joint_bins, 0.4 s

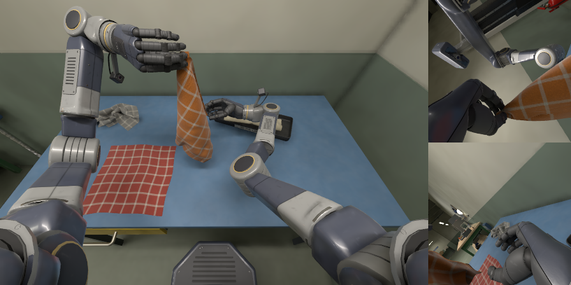R joints -22 58 68 46 32 -100 -11, 589 20 1033, -46 88 -7, 89 46 0, 38, tips 15 20 125, 21 73 125, 4 73 125, -12 74 122, -27 76 109. L joints 26 73 -29 65 136 -106 -132, 479 75 1291, 18 -97 -14, 98 20 -9, 0, tips 16 -41 123, 20 -56 125, 4 -54 125, -12 -50 122, -28 -51 109. Torso joints 609. Base. Head 0 52. Camera 110 1 1463, 61 0 -79, 0 -100 0

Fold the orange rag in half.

108 119 136 159 137 119 138 86 128 130 128 128 126 128 128 125 128 128 126 128 128 126 128 128 128 128 128 128 128 128 0 128 128 128 128 128 128 128 128 128 128 128 128 128 128 128 128 128 128 128 128 128
